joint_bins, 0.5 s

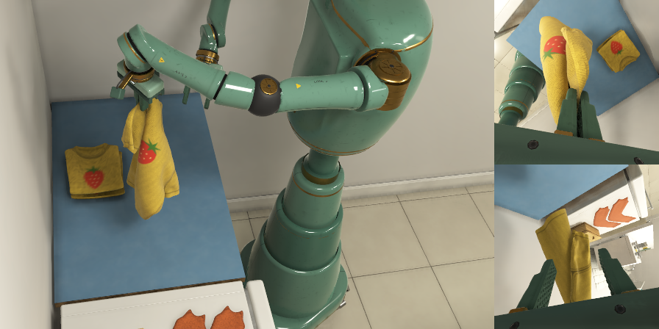R joints 74 53 -109 115 56 -15 21, 411 -89 385, 34 73 -59, -90 43 1, 55. L joints 92 11 -67 41 131 -129 -68, 586 130 591, -4 -20 -98, 58 -80 14, 3. Torso joints 619. Base. Camera 676 1267 1620, -22 -65 -73, -97 21 10

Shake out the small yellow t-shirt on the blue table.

141 132 116 141 141 117 119 128 129 125 129 120 126 128 123 0 128 128 128 128
